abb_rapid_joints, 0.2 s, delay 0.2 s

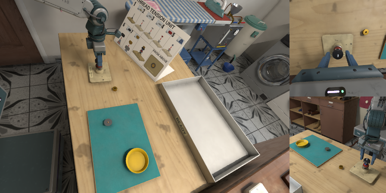R joints -28 38 -1 81 1 60 20, 583 270 99, 1 0 -100, 11 -99 0, 51. Torso joints 436. Camera 562 -274 598, 32 50 -81, 94 -24 23
MoveAbsJ [-28.1,38.1,-1.1,81.5,0.6,60.2,20.5], vmax, fine, tool0;
g_MoveTo 50.5;
Set_torso [435.8];

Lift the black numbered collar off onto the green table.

MoveAbsJ [-28.2,38.1,-1.1,81.4,0.6,60.4,20.5], vmax, fine, tool0;
g_MoveTo 29.5;
